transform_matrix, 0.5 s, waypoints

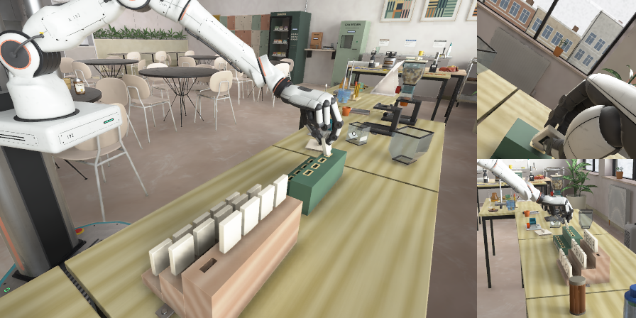R 916 186 144, 39 -7 -92, 86 -32 39, 6, tips 21 50 176, 34 78 177, 8 77 178, -14 61 79, -31 60 72. Base. Camera 838 -606 418, -22 88 -43, 97 26 2
matrix: 0.325 0.862 0.390 0.916 0.944 -0.323 -0.072 0.186 0.064 0.391 -0.918 0.144; gripper: 0.006; thumb: 0.021 0.050 0.176; index: 0.034 0.078 0.177; middle: 0.008 0.077 0.178; ring: -0.014 0.061 0.079; little: -0.031 0.060 0.072
base: 0.000 0.000 0.000

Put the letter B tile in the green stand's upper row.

matrix: 0.318 0.875 0.364 0.931 0.948 -0.296 -0.116 0.187 0.006 0.382 -0.924 0.134; gripper: 0.000; thumb: 0.023 0.078 0.165; index: 0.031 0.067 0.173; middle: 0.008 0.064 0.171; ring: -0.015 0.061 0.079
